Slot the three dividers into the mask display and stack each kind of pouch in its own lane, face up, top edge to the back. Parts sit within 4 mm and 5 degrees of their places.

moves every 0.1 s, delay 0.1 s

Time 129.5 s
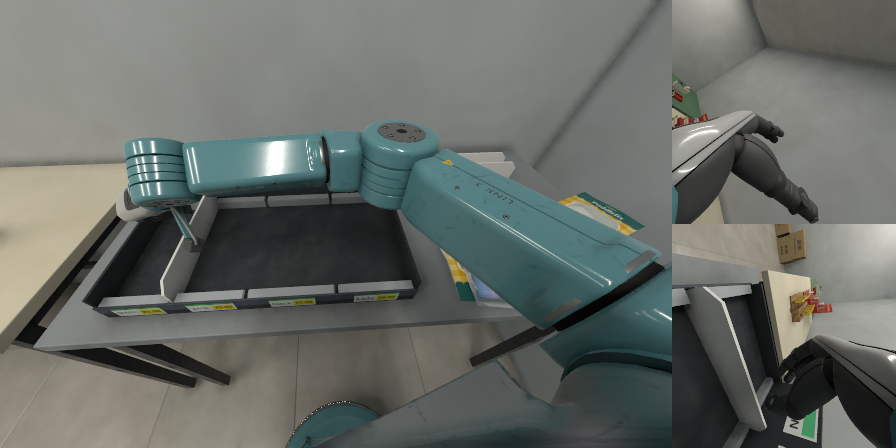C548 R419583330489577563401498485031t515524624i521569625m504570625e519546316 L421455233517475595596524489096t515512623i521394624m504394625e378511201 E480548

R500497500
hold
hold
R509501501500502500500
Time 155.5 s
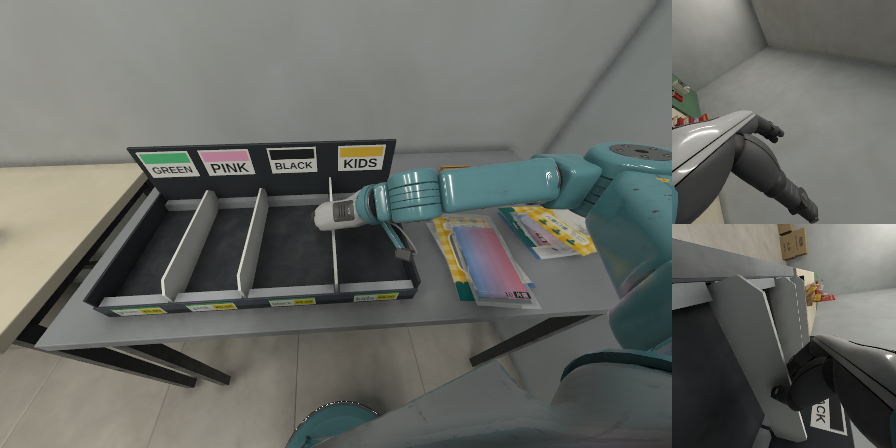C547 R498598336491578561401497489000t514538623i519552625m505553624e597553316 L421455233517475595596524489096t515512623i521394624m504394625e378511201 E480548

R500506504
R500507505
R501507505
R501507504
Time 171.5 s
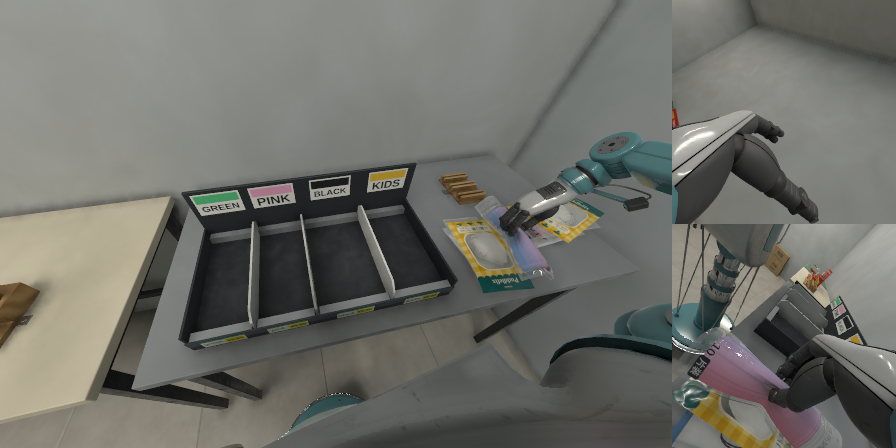C548 R613613345500600500400500490008t515532625i521555626m504555625e626545285 L418456241518475595596524489096t515512623i521394624m504394625e376513209 E480548

hold
hold
hold
hold
hold
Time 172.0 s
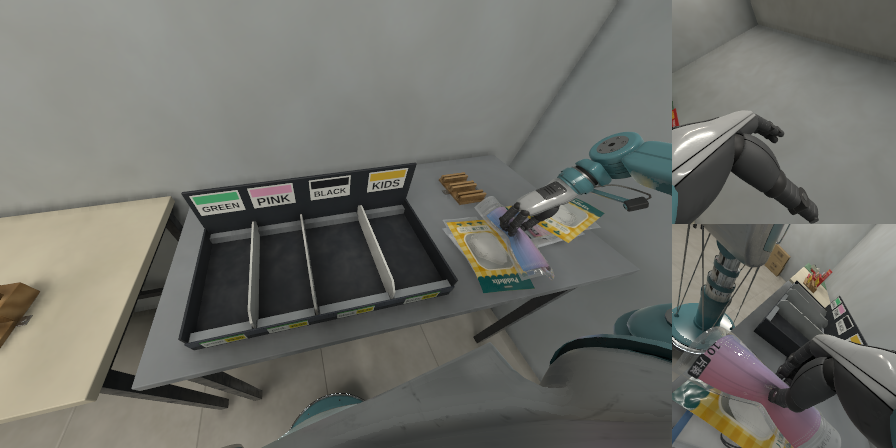C548 R613613345500600500400500490008t515532625i521555626m504555625e626545285 L418456241518475595596524489096t515512623i521394624m504394625e376513209 E480548

hold
hold
hold
hold
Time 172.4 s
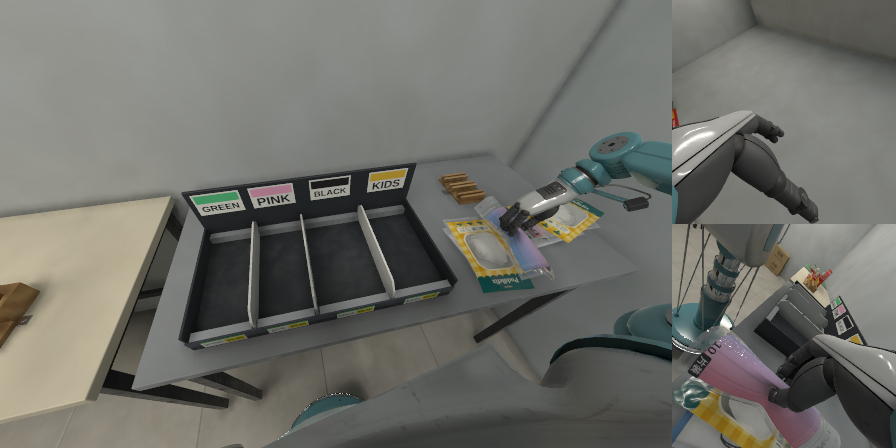C548 R613613345500600500400500490008t515532625i521555626m504555625e626545285 L418456241518475595596524489096t515512623i521394624m504394625e376513209 E480548

hold
hold
hold
hold
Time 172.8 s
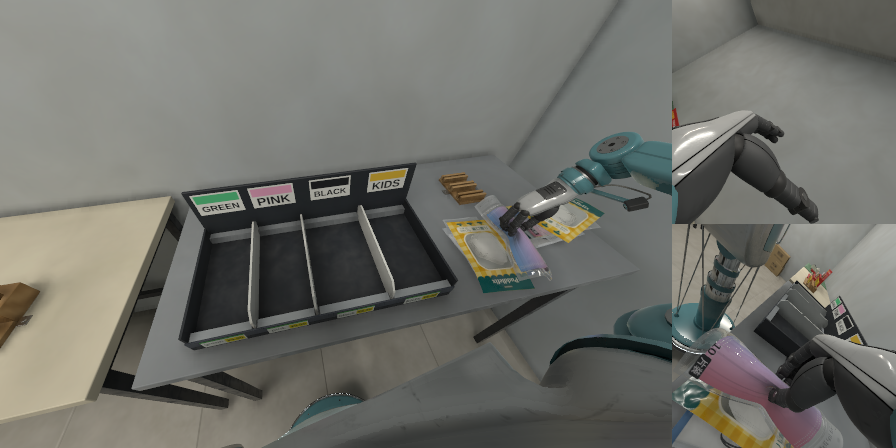C548 R613613345500600500400500490008t515532625i521555626m504555625e626545285 L418456241518475595596524489096t515512623i521394624m504394625e376513209 E480548

hold
hold
hold
hold
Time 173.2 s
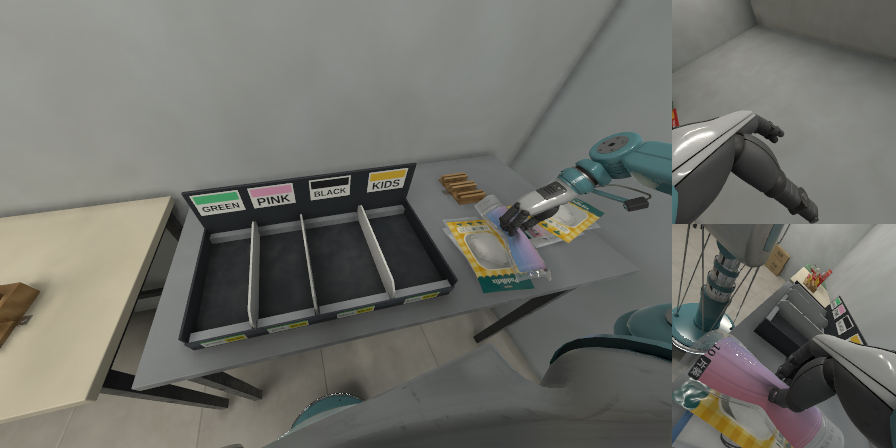C548 R613613345500600500400500490008t515532625i521555626m504555625e626545285 L418456241518475595596524489096t515512623i521394624m504394625e376513209 E480548

hold
hold
hold
hold
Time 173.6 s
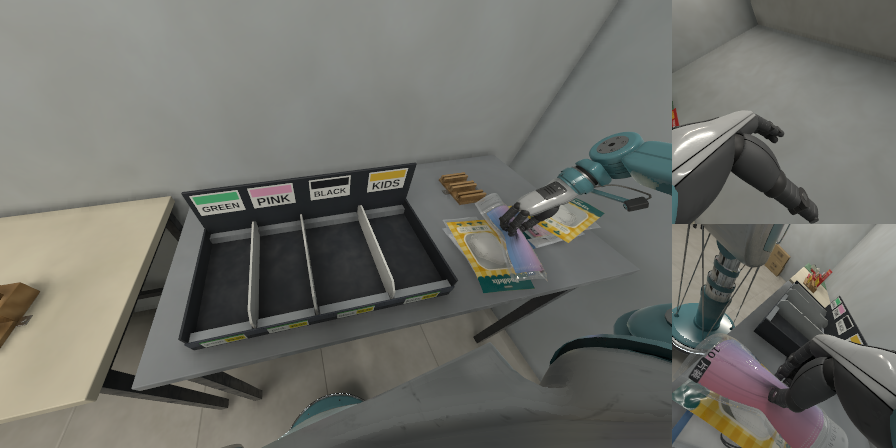C548 R613613345500600500400500490008t515532625i521555626m504555625e626545285 L418456241518475595596524489096t515512623i521394624m504394625e376513209 E480548

hold
hold
hold
hold
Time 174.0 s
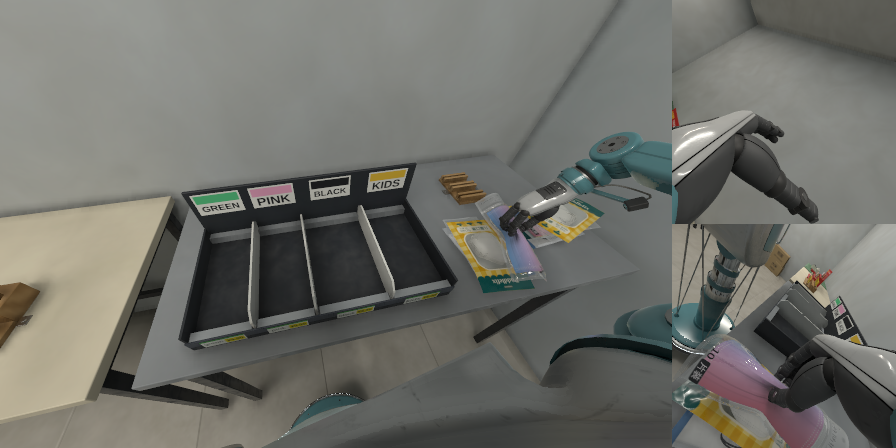C548 R613613345500600500400500490008t515532625i521555626m504555625e626545285 L418456241518475595596524489096t515512623i521394624m504394625e376513209 E480548

hold
hold
hold
hold
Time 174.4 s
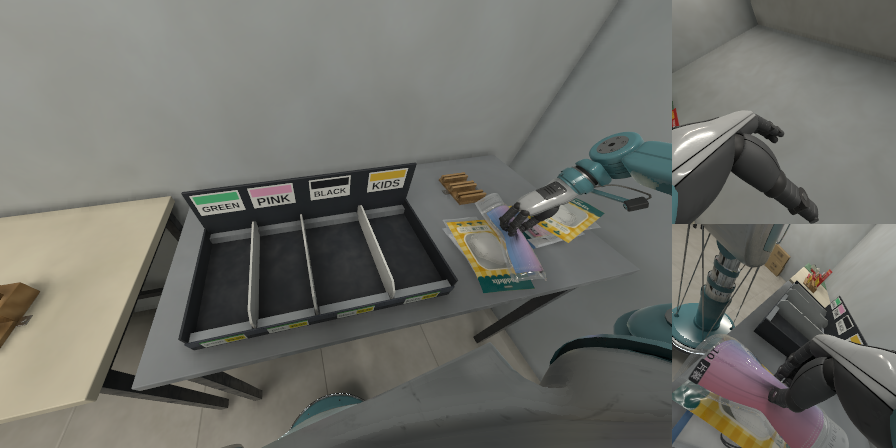C548 R613613345500600500400500490008t515532625i521555626m504555625e626545285 L418456241518475595596524489096t515512623i521394624m504394625e376513209 E480548

hold
hold
R492497499
R482493497
R468487494500499500500
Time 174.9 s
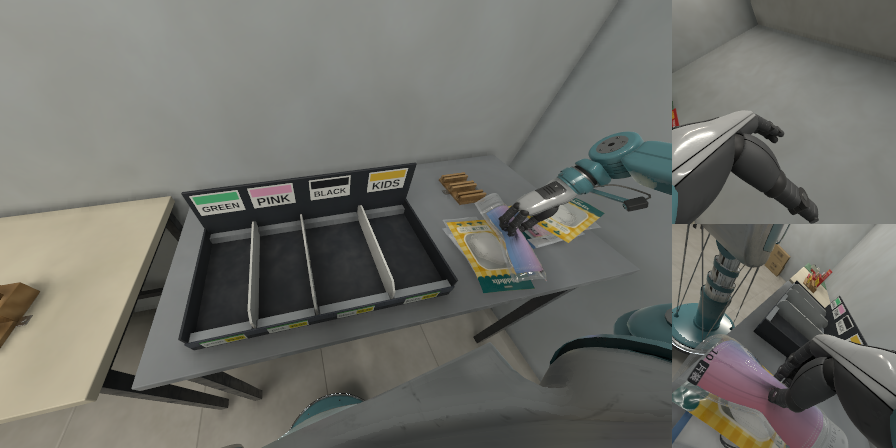C548 R612613345500600500400500490008t515532625i521555626m504555625e626545285 L418456241518475595596524489096t515512623i521394624m504394625e376513209 E480548

R456482492
R447480492500499500500
R443479492500498501500
R441482492
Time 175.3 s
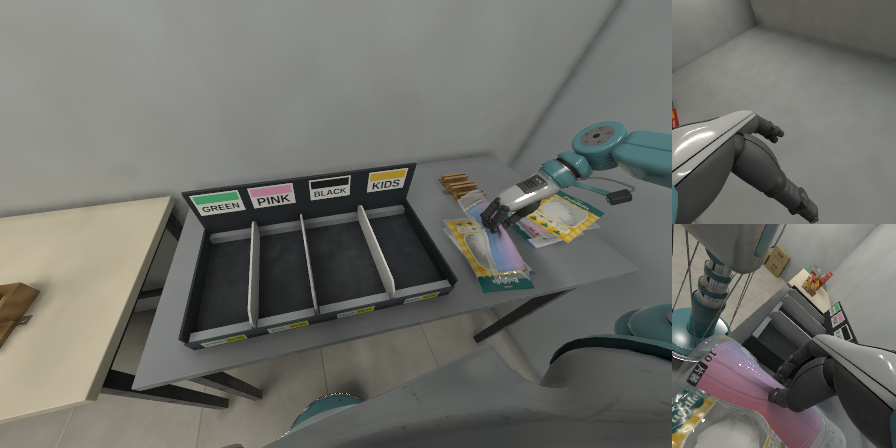C548 R591605342501600500401501489008t515532625i521555626m504555625e628540281 L418456241517475595596524489096t515512623i521394624m504394625e376513209 E480548

R439485492500499501500
R438489493500498501500
R438492494
R438495495500499500500
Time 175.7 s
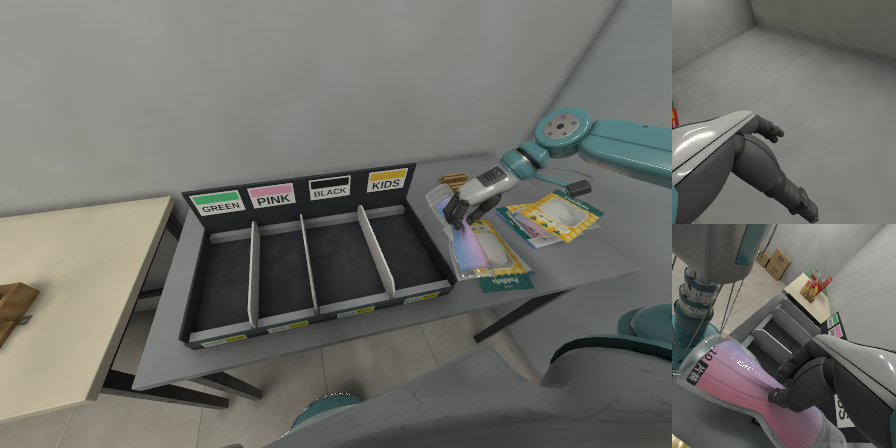C548 R564599338500600500401500486008t515532625i521555626m504555625e625545287 L418456241517475595596524489096t515512623i521394624m504394625e376513209 E480548

R438496495500499500500
R437498495500498501500
R437499495e470523536
R437500496500499501500e465520536
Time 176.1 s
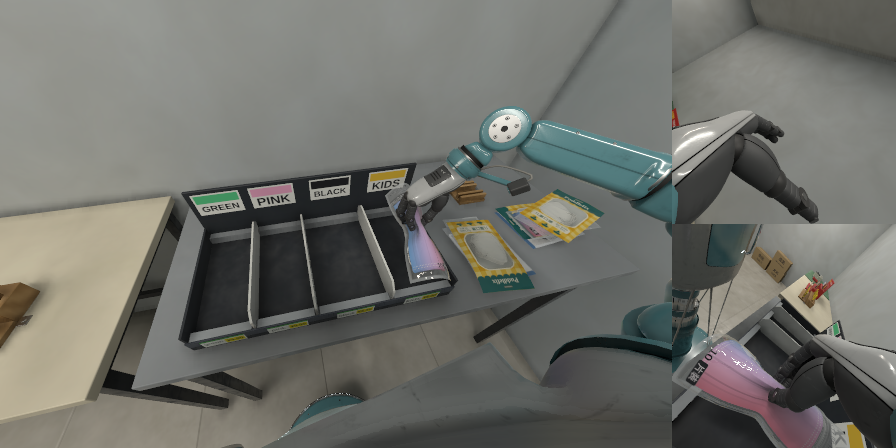C548 R537597335500600500401500484008t515532625i521555626m504555625e615556302 L418456241517475595596524489096t515512623i521394624m504394625e376513209 E480548

R438501496500499501500e458519536
R438502496500499500500e454518534
R438502496500498500500e451515531
R437501496e448512527
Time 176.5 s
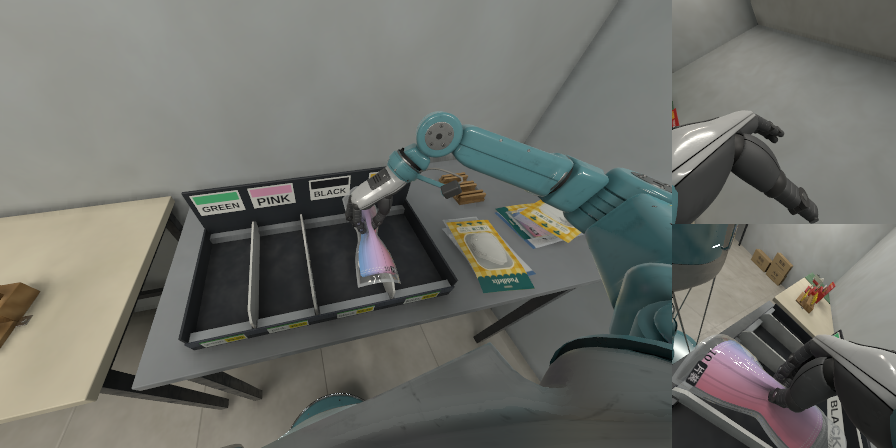C548 R513598334500600500402500482008t515532625i521555626m504555625e600562313 L418456241517475595596524489096t515512623i521394624m504394625e376513209 E480548

R437502496500499501500e446509523
R437502496500498501500
R438503496
R443507497501499501500
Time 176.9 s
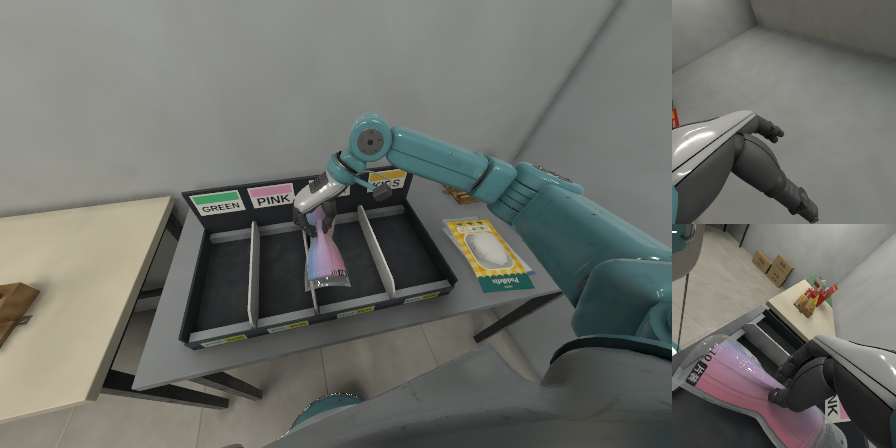C548 R486599332500600499402500480008t515532625i521555626m504555625e576566323 L418456241517475595596524489096t515512623i521394624m504394625e376513209 E480548

R451513497501499501500
R466523498
R481534500
R493541501
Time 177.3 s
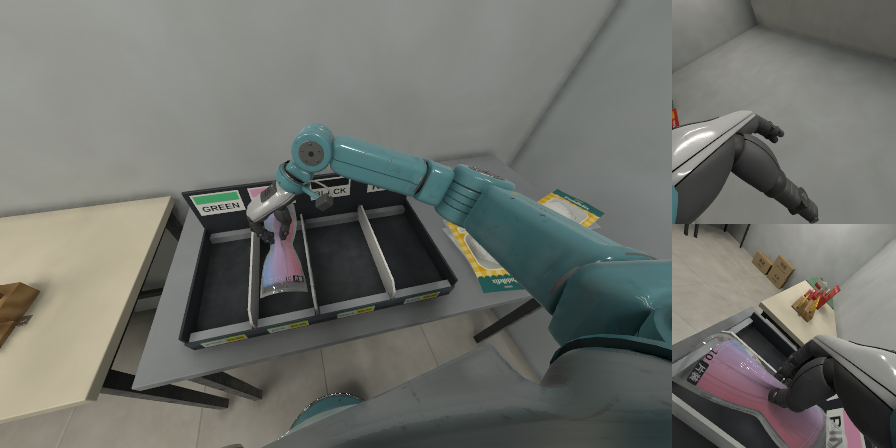C548 R465604330500600500402500478008t515532625i521555626m504555625e557569325 L418456241517475595596524489096t515512623i521394624m504394625e376513209 E480548

R499542500
R501539500
R500533500500500500500e500511494
R500527500
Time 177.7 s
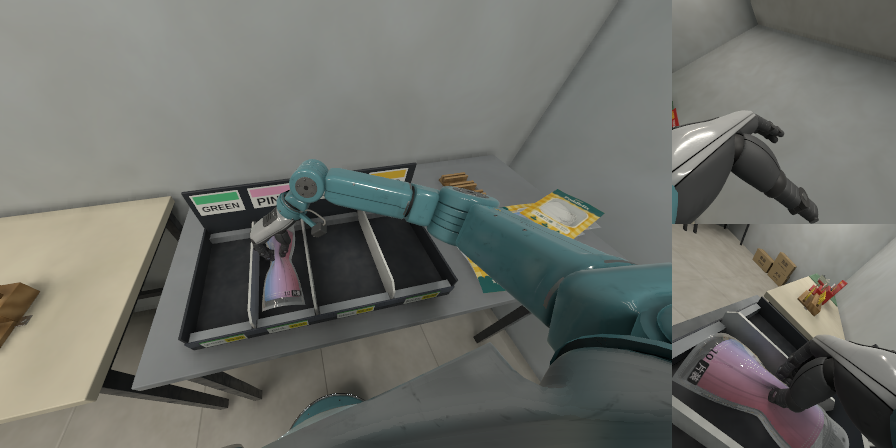C548 R463624330500600500402500478008t515532625i521555626m504555625e555579321 L418456241518475595596524489096t515512623i521394624m504394625e376513209 E480548

R500521500
R500515500
R500508500
R501504500
